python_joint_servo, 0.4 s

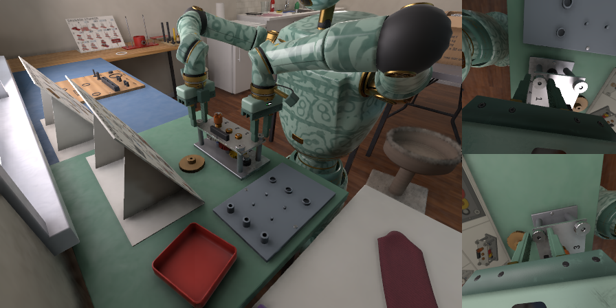R joints 128 29 -108 101 -102 96 -61, 524 -113 105, 1 0 -100, -98 -19 -1, 33. L joints 135 24 -108 121 134 -86 29, 412 66 103, 0 1 -100, 100 6 0, 33. Torso joints 182. Base. Camera 791 510 461, -43 -68 -59, -84 54 -1
right.servo_j([2.226, 0.500, -1.876, 1.769, -1.784, 1.669, -1.069])
right.gripper.move(0.033)
left.servo_j([2.348, 0.413, -1.892, 2.119, 2.346, -1.501, 0.508])
left.gripper.move(0.033)
torso.move(0.182)
base.move(0.000, 0.000, 0.000)

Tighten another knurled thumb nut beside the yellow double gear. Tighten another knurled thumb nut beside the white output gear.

right.servo_j([2.258, 0.489, -1.919, 1.770, -1.742, 1.626, -2.044])
left.servo_j([2.535, 0.336, -2.083, 2.120, 2.396, -1.267, 1.323])
